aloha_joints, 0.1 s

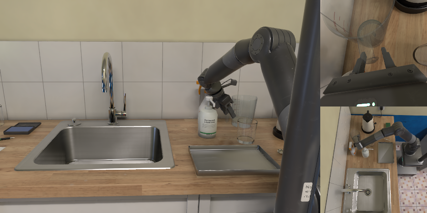R joints -3 37 12 82 -49 65 -75, 736 -7 72, 21 -56 -80, -94 -34 0, 46. Camera -421 383 434, 96 -5 -27, -5 -100 1
[-0.050, 0.637, 0.203, 1.437, -0.857, 1.141, -1.312, 0.42]

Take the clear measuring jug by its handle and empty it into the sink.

[-0.050, 0.637, 0.203, 1.438, -0.857, 1.141, -1.312, 0.05]
